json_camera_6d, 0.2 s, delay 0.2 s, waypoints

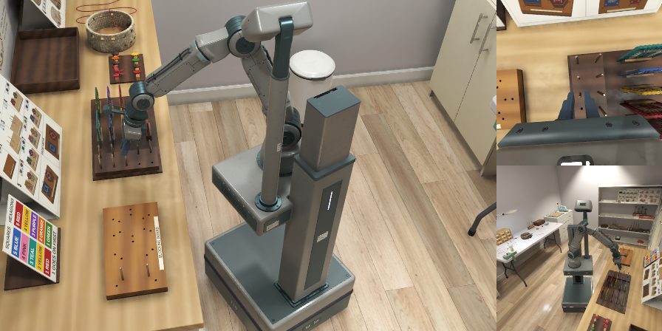R -403 -55 1928, -37 69 62, -19 -71 68, 18. Base. Camera 1458, 4 -70 -71
{"arm": {"position": [-0.403, -0.055, 1.928], "rotation": [-0.910, -0.128, -0.393, -0.194, -0.708, 0.679], "gripper": 0.018}, "base": [0.000, 0.000, 0.000]}

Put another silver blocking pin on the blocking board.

{"arm": {"position": [-0.404, -0.053, 1.931], "rotation": [-0.916, -0.131, -0.380, -0.181, -0.710, 0.681], "gripper": 0.018}, "base": [0.000, 0.000, 0.000]}
